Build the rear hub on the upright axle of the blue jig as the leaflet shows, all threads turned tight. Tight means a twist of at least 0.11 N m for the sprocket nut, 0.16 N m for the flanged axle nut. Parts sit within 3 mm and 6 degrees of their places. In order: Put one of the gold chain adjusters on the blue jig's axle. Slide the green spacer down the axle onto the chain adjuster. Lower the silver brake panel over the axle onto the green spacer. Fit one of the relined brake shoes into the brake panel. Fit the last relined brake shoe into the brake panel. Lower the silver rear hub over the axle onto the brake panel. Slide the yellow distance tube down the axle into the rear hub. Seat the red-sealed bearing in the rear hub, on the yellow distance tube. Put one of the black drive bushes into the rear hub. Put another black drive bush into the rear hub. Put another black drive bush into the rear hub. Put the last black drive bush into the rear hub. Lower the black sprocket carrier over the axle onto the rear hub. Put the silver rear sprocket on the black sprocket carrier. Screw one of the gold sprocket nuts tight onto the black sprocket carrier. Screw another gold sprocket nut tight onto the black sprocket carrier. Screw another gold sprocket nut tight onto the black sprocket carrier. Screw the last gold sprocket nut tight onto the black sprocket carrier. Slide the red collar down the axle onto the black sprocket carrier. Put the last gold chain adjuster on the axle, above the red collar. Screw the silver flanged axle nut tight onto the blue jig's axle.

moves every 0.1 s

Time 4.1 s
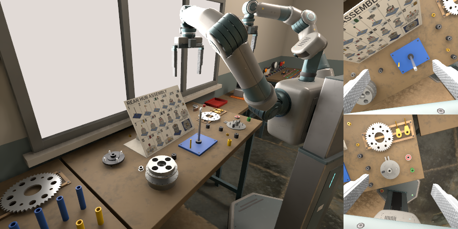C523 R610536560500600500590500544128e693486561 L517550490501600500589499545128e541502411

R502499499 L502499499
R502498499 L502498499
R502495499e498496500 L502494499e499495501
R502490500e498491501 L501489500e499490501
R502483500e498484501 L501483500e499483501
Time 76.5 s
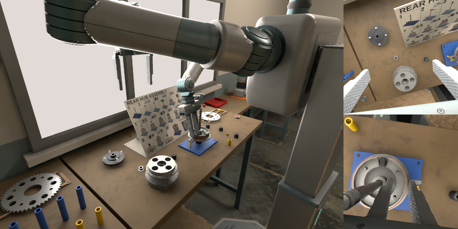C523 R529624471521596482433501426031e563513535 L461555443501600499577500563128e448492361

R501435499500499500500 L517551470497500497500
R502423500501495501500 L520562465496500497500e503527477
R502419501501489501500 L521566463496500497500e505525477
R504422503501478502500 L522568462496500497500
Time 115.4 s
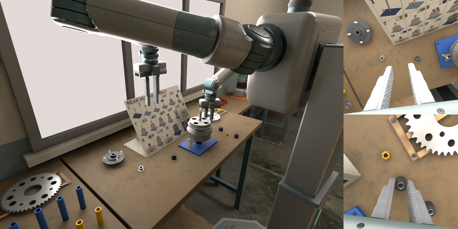C523 R557640529499600500599501515023e624533566 L477573447500600500578500562032e447487370

R501488499
R500475497500501500500e498483503
R498456492500503500500
R496443483500506500500
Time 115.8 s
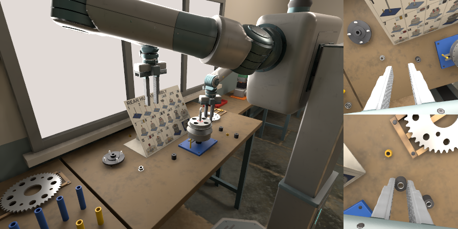C523 R557632528499600500599501513023e623529567 L477573447500600500578500562032e447487370

R492435472500509500500
R489435461500510499500
R487441451500511499500e463471493
R485448443500511499500e454473489
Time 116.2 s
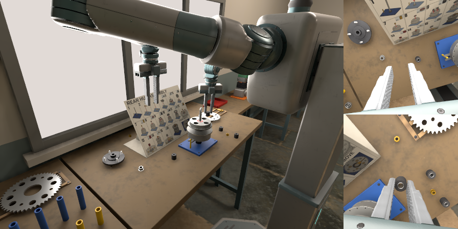C523 R553611515499600500600501502023e617519567 L477573447500600500578500562032e447487370

R482457437499511500500
R480465435499511500500
R480475439499508500500
R482482447500506500500
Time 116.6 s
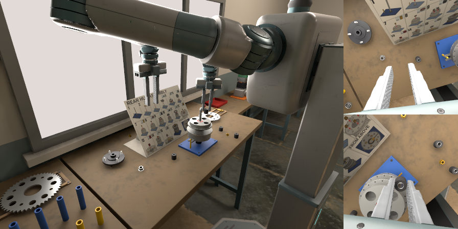C523 R546600495500600500600500491023e599513561 L476574447500600500578500562032e447487370

R486489461
R491494474
R496497487
hold
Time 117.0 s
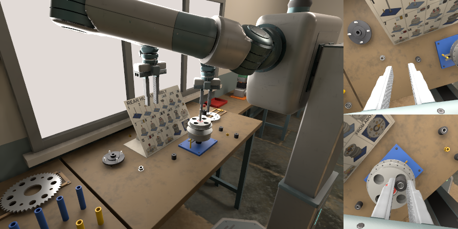C523 R542598486500600501599500489023e588513555 L476573447500600500578500562032e447487370

R501499498
R501499499
hold
hold
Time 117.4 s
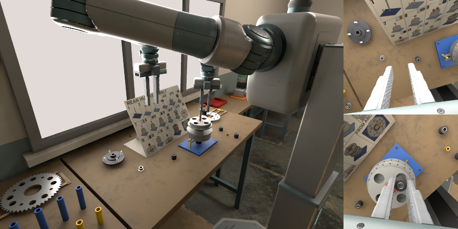C523 R542598486500600500599500489023e588513555 L477573447500600500578500562032e447487370

R501507500
R502514500500500501500
R502517499
R502515500
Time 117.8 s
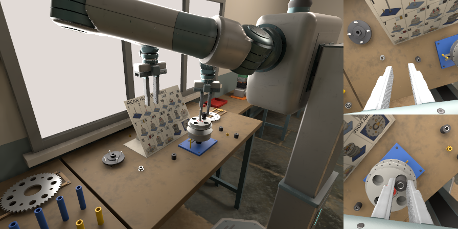C523 R542602486499600500599501489023e588516555 L476573447500600500578500562032e447487370

R502514500
R502514500
R502513499e500507500
R501512499
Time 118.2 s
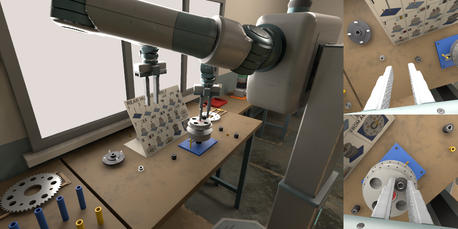C523 R542607486499600500599501489023e588519555 L476573447500600500578500562032e447487370

hold
R501504500
hold
hold
R501501500500500500510
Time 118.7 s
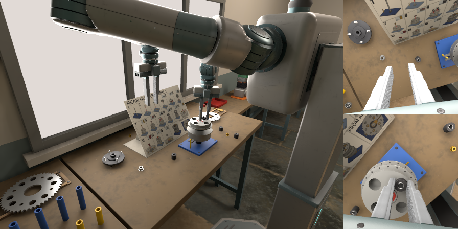C523 R542608486499600500599501489023e588520555 L477573447500600500578500562032e447487370

hold
hold
hold
R502495501500500501512
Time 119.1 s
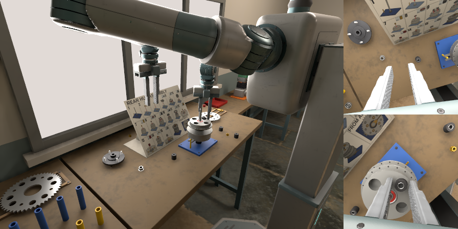C523 R542609486500600500599500489045e588520554 L476574447500600500578500562032e447487370

R504485502
R510480507
R518483515
R529497526
